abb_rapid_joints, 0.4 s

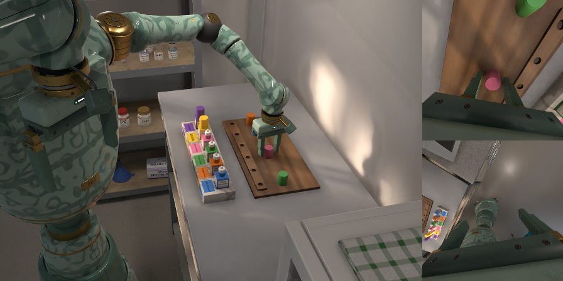R joints 137 39 -103 95 -101 128 -170, 408 -202 500, 0 0 -100, 0 -100 0, 110. L joints 72 73 -104 79 108 -65 -12, 388 532 36, 0 -1 -100, -58 -81 1, 44. Torso joints 434. Base. Camera 822 -502 879, -44 68 -59, 84 54 0
T_ROB_R: MoveAbsJ [137.2,39.4,-103.1,95.2,-101.2,128.5,-170.4], vmax, fine, tool0;
T_ROB_R: g_MoveTo 110.0;
T_ROB_L: MoveAbsJ [72.4,73.4,-103.8,79.4,108.4,-65.0,-11.7], vmax, fine, tool0;
T_ROB_L: g_MoveTo 44.4;
Set_torso [434.2];
Set_base [0.0,0.0,0.0];

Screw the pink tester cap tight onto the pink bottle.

T_ROB_L: MoveAbsJ [72.4,73.5,-103.8,79.5,108.3,-65.0,-11.6], vmax, fine, tool0;
T_ROB_L: g_MoveTo 23.5;
